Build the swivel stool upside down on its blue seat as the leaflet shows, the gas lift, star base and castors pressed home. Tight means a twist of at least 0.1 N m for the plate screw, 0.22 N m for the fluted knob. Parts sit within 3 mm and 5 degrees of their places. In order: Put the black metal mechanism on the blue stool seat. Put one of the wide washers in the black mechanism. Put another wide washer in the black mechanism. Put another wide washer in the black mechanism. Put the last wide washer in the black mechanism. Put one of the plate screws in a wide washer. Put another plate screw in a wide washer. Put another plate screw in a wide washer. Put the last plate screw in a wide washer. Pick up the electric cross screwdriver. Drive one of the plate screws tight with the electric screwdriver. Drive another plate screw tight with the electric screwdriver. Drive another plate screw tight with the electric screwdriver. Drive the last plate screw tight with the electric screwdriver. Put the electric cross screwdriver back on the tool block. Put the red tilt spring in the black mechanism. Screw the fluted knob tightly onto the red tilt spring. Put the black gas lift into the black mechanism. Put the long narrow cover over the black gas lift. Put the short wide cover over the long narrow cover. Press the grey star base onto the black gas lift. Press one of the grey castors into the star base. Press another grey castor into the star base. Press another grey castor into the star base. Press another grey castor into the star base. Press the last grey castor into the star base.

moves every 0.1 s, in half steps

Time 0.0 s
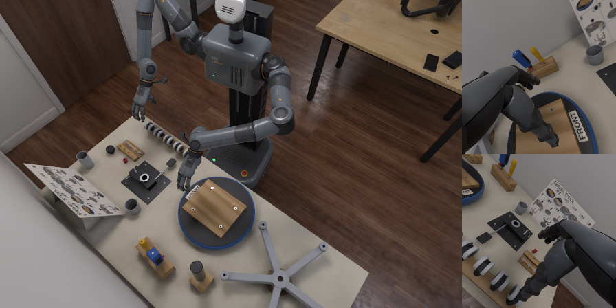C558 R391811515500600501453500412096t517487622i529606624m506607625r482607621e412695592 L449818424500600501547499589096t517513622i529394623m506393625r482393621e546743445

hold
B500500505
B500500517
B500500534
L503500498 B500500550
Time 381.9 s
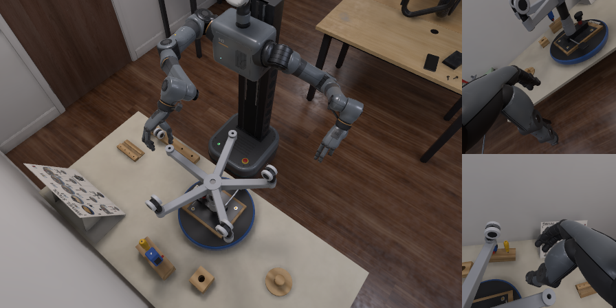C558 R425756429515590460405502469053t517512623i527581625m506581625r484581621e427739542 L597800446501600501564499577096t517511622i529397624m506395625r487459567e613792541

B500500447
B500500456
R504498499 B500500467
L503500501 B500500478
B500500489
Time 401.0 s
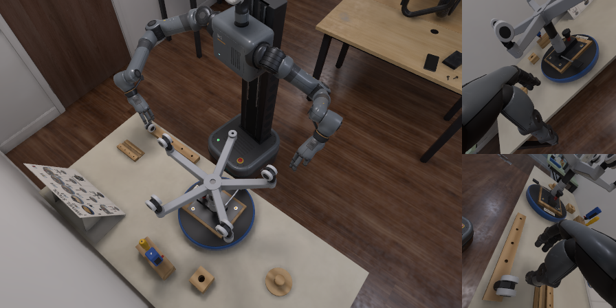C558 R385832525504600505563501422053t517512624i527581625m506582625r484581621e397773621 L574800436501600501575499566096t517511622i529397624m506395625r487459567e604792527

R477586544502468499500
R486586526500470500500
R495570511500480500500
R498546501e504510481
R500522500501498502500
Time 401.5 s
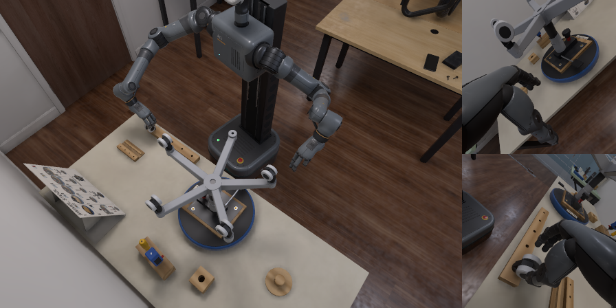C558 R382852532505600506578500437053t517512624i527581625m506582625r484581621e399780615 L574800436501600501575499566096t517511622i529397624m506395625r487459567e604792527

hold
hold
hold
R500510500
R501522502
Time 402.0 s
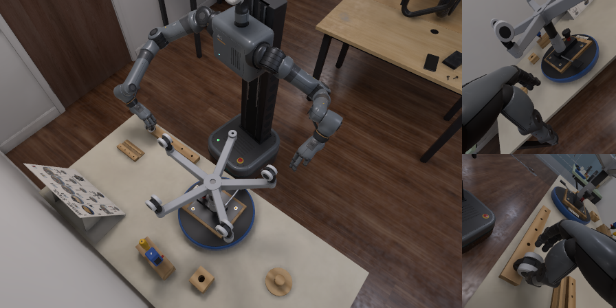C558 R382854532504600506578501437053t517512624i527581625m506582625r484581621e399780615 L574800436501600501575499566096t517511622i529397624m506395625r487459567e604792527

R502532503
R503538501
R500534500501500502500
R499522498
R500510500
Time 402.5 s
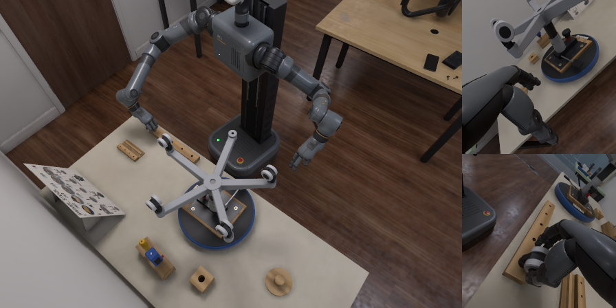C558 R382862532503600507578502437053t517512624i527581625m506582625r484581621e401783612 L574800436501600501575499566096t517511622i529397624m506395625r487459567e604792527

hold
hold
hold
Rt500505500i500495500m500494500r500495500
hold
Rt500505500i500495500m500494500r500495500
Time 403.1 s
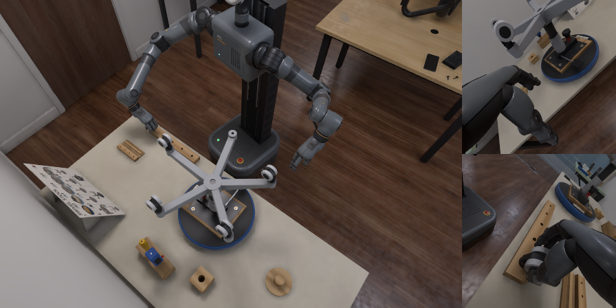C558 R382862532503600507578502437046t517515624i526578625m506577625r485578621e401783612 L574800436501600501575499566096t517511622i529397624m506395625r487459567e604792527

Rt500504500i499494500m500494500r500495500
Rt500504500i499494500m500494500r500495500
Rt500499500i500497500m500499500r500495500
Rt501520496i499490497m500495498r501494500
Rt504540488i498479494m500489496r500495499
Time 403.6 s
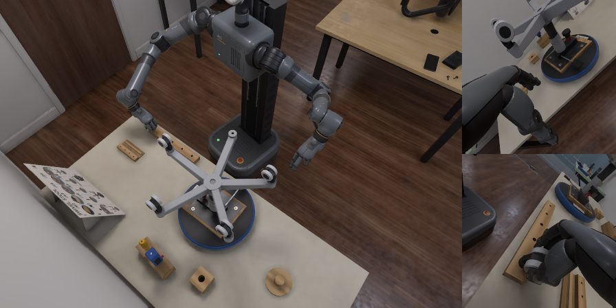C558 R382862532503600506578502437040t517516624i526573625m506573625r485572621e401783612 L574800436501600501575499566096t517511622i529397624m506395625r487459567e604792527

Rt506553476i498472489m500485494r501492498
Rt506551477i498472490r501491498
Rt506552476i497469489m500483494r501491498
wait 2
Rt507551476
hold
R500492500
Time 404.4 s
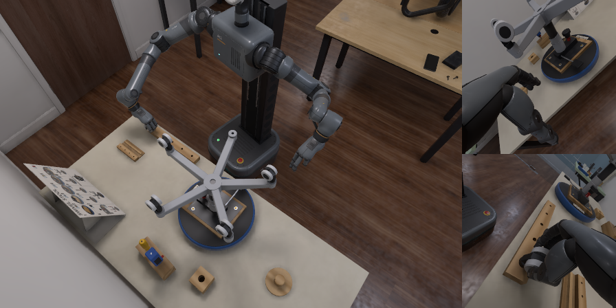C558 R382862532503600507578502437037t516519624i526572625m506573625r485572621e401783612 L574800436501600501575499566096t517511622i529397624m506395625r487459567e604792527

R500476500
R503454498500504500500
R508432494500508500500
R524422486499516498500
R550426474497524499500e489472538
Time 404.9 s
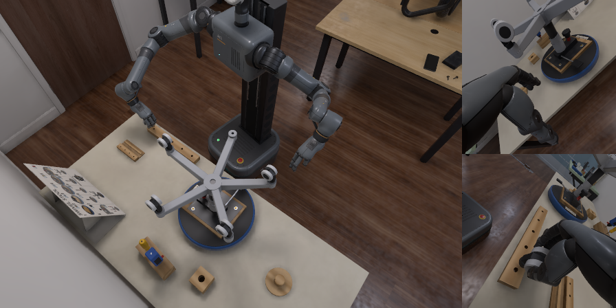C558 R385848530504600506573502432037t516519624i526572625m506573625r485572621e399779618 L574800436501600501575499566096t517511622i529397624m506395625r487459567e604792527

R567434463498526501500e491474530
R573436459500528500500e493478519
R575438457499528498500
R578440458497528499500
R578440458498528501500
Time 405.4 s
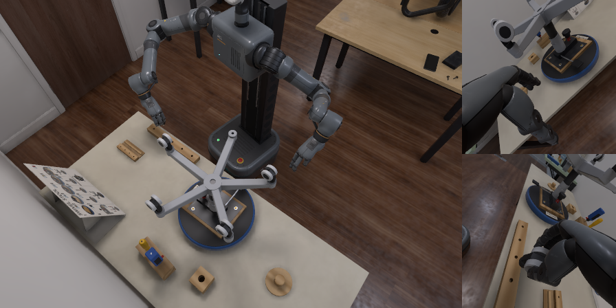C558 R404831519504600504553502415037t516519624i526572625m506573625r485572621e397773623 L574800436501600501575499566096t517511622i529397624m506395625r487459567e604792527

R577440456500528500500
R577440456500528500500
R578442458500528500500
R576442459497530499500
R575440457497530499500
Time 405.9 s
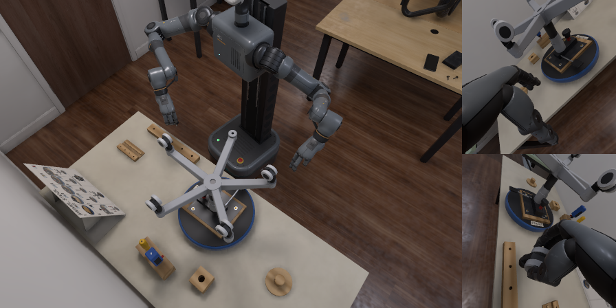C558 R423816508503600503532502405037t516519624i526572625m506573625r485572621e397772615 L574800436501600501575499566096t517511622i529397624m506395625r487459567e604792527

R575440457500528500500
R577440456500528500500
R578442458500528500500
R578442458500528500500
R575440457498528501500
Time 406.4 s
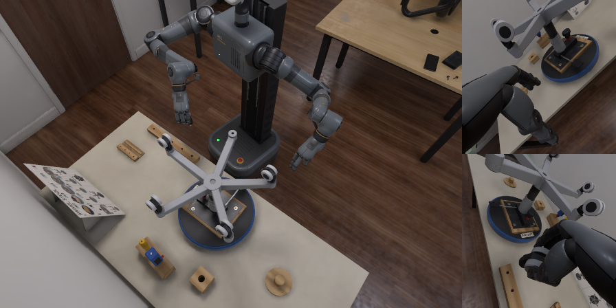C558 R446798494503600502502502400037t516519624i526572625m506573625r485572621e399770594 L574800436501600501575499566096t517511622i529397624m506395625r487459567e604792527

R575442457498528501500
R578442458500528500500
R577440456500528500500e546454407
R577440456500528500500
R576442459499528503500
